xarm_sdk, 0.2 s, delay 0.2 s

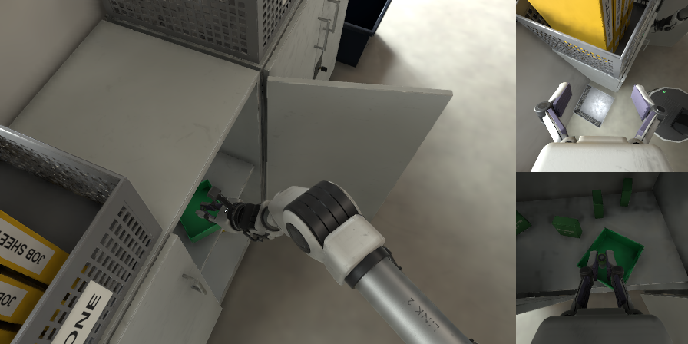R 734 -393 562, 81 10 -57, 12 -99 0, 12. L 590 223 1134, 48 -48 -73, -81 -56 -16, 96. Camera 382 -147 1540, 27 -38 -89, -84 -55 -2
right.set_servo_cartesian([734.2, -393.0, 561.7, -179.5, -55.1, 6.6])
right.set_gripper_position(107)
left.set_servo_cartesian([589.8, 222.5, 1133.8, -167.3, -41.3, -63.6])
left.set_gripper_position(850)

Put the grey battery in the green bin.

right.set_servo_cartesian([748.9, -397.6, 495.7, -180.3, -54.3, 5.7])
right.set_gripper_position(69)
left.set_servo_cartesian([589.7, 222.4, 1133.7, -167.3, -41.3, -63.6])
